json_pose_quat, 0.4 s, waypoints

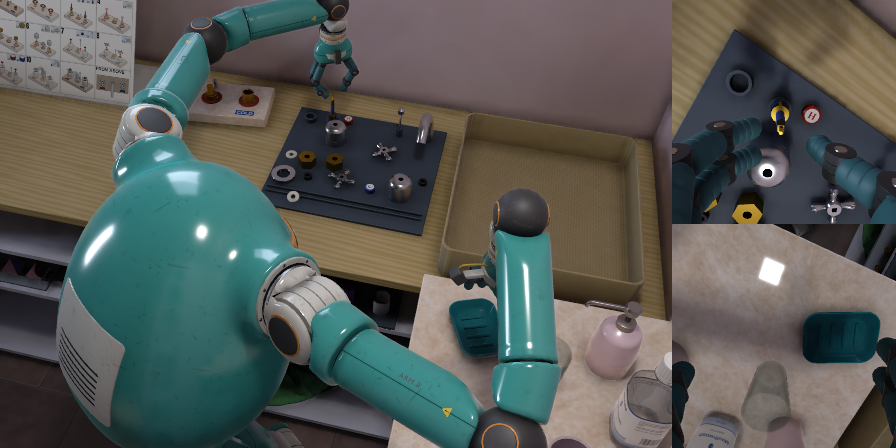R 303 -383 254, 0 1 -100, 50 87 0, 126, tips 0 -75 146, 12 74 147, -12 74 147. L 629 370 120, 5 3 -100, 91 -41 3, 32, tips 0 25 145, 12 -24 146, -12 -24 147. Base. Camera -335 -725 1187, 46 51 -73, 75 -66 1
{"right": {"position": [0.303, -0.383, 0.254], "rotation": [0.001, -0.259, -0.966, -0.003], "gripper": 0.126, "thumb": [0.000, -0.075, 0.146], "index": [0.012, 0.074, 0.147], "middle": [-0.012, 0.074, 0.147]}, "left": {"position": [0.629, 0.370, 0.120], "rotation": [0.000, 0.841, 0.541, 0.027], "gripper": 0.032, "thumb": [0.000, 0.025, 0.145], "index": [0.012, -0.024, 0.146], "middle": [-0.012, -0.024, 0.147]}, "base": [0.000, 0.000, 0.000]}

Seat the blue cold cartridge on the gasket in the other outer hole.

{"right": {"position": [0.303, -0.382, 0.254]}, "left": {"position": [0.629, 0.371, 0.044], "rotation": [0.001, 0.835, 0.550, 0.023]}}
